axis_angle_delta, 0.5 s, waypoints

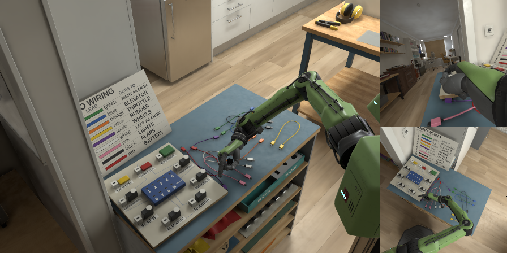R 386 -304 935, 0 80 -59, 88 28 38, 0, tips 33 79 95, 29 110 121, 5 41 64, -10 38 59. Base. Camera 562 558 1941, -3 -75 -66, -100 7 -4

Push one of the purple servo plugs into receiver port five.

position: 0.0 -2.4 -0.2; rotation: -0.74 -0.32 0.59 21.2; thumb: 0.1 0.0 0.0; index: 0.0 0.0 0.1; middle: 0.0 0.0 0.0; ring: 0.0 0.0 0.0
base: 0.0 0.0 0.0
